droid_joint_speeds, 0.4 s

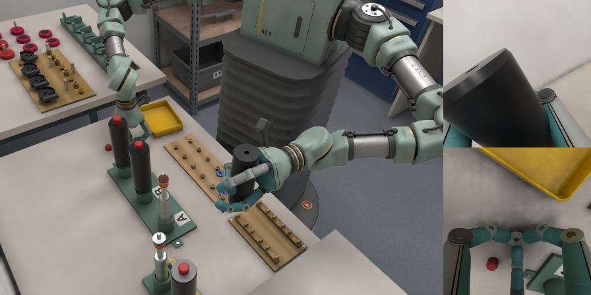R joints 73 51 -100 103 -130 83 146, 454 -284 10, -1 0 -100, 41 91 0, 19, tips 0 -18 132, 15 8 132, -15 9 132. L joints 80 56 -98 113 -17 -43 -149, 654 191 322, 92 -40 0, -40 -92 0, 30, tips 0 -15 123, 19 -14 147, -28 -14 147. Torso joints 327. Base. Camera 1047 434 871, -61 -39 -69, -59 81 7

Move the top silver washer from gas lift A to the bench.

[-0.04, -0.01, 0.00, -0.03, -0.01, -0.03, 0.00, 0.97, 0.000, -0.003, 0.002, 0.002, -0.001, 0.000, -0.002, 0.003, 0.003, 0.00, 0.00, 0.00, 0.00, 0.00, 0.00, 0.00, 0.74, 0.000, 0.000, 0.000, 0.000, 0.000, 0.000, 0.000, 0.000, 0.000, 0.000, 0.000, 0.000, 0.000]
